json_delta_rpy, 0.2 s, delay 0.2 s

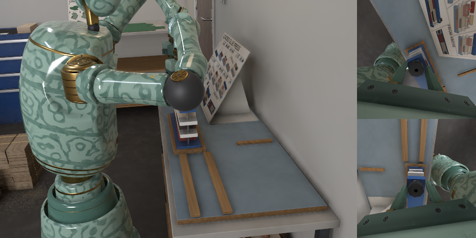R 401 -155 195, -1 0 -100, -97 -25 1, 46. L 407 101 199, -1 -1 -100, 76 -64 0, 46. Base. Camera 279 -1198 572, 8 92 -39, 99 -11 -5

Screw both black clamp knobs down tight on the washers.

{"right": {"position": {"x": -0.2, "y": -0.4, "z": 0.2}, "rotation": {"roll": 0.0, "pitch": 0.1, "yaw": 0.2}, "grip": 0.21}, "left": {"position": {"x": -0.1, "y": -0.5, "z": 0.4}, "rotation": {"roll": 0.0, "pitch": 0.0, "yaw": 0.2}, "grip": 0.21}}
